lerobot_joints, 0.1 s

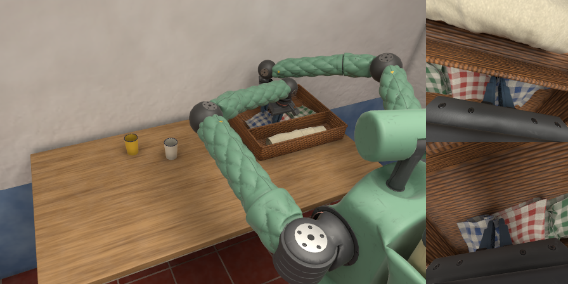R joints 108 36 -121 80 -67 78 43, 902 -277 57, -13 2 -99, -13 -99 0, 10. L joints 96 1 -100 81 87 -78 73, 793 -266 55, 17 -1 -99, 12 99 1, 8. Torso joints 538. Base. Camera -225 696 1019, 67 -40 -63, -49 -87 4
{"right_j1.pos": 107.7, "right_j2.pos": 36.3, "right_j3.pos": -121.0, "right_j4.pos": 79.6, "right_j5.pos": -66.9, "right_j6.pos": 78.2, "right_j7.pos": 42.7, "right_grip.pos": 9, "left_j1.pos": 96.2, "left_j2.pos": 1.2, "left_j3.pos": -99.9, "left_j4.pos": 80.7, "left_j5.pos": 87.5, "left_j6.pos": -78.5, "left_j7.pos": 73.4, "left_grip.pos": 7, "t1.pos": 537.6, "forward.pos": 0.0, "left.pos": 0.0, "turn_left.pos": 0.0}

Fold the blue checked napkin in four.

{"right_j1.pos": 108.0, "right_j2.pos": 37.3, "right_j3.pos": -121.0, "right_j4.pos": 79.6, "right_j5.pos": -67.0, "right_j6.pos": 78.7, "right_j7.pos": 41.9, "right_grip.pos": 5, "left_j1.pos": 96.2, "left_j2.pos": -0.1, "left_j3.pos": -99.4, "left_j4.pos": 79.4, "left_j5.pos": 87.6, "left_j6.pos": -79.0, "left_j7.pos": 73.4, "left_grip.pos": 4, "t1.pos": 537.6, "forward.pos": 0.0, "left.pos": 0.1, "turn_left.pos": 0.0}
